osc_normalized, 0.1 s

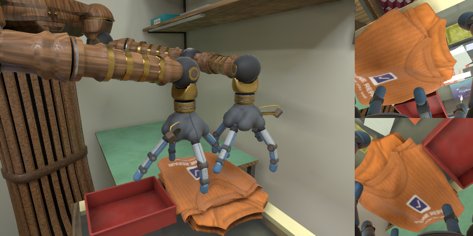R 693 -48 1046, 0 0 -100, -81 58 0, 180, tips 0 -99 179, 146 0 158, 0 101 180, -145 0 159. L 817 106 1047, 0 1 -100, 97 -23 0, 182, tips 0 101 179, 146 0 157, 0 -101 180, -146 0 157. Base. Camera 969 -572 1377, -48 83 -28, 87 49 -3

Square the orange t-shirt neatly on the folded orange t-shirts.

[0.003, 0.000, -0.009, 0.000, 0.000, 0.000, -0.71, 0.000, 0.012, 0.000, 0.000, 0.000, 0.000, 0.000, -0.028, 0.001, 0.000, 0.000, 0.000, 0.001, 0.001, -0.008, 0.000, 0.000, 0.000, -0.71, 0.000, -0.012, 0.000, 0.000, 0.000, 0.000, 0.000, 0.024, -0.003, 0.000, 0.000, 0.000, 0.000, 0.000, 0.000]
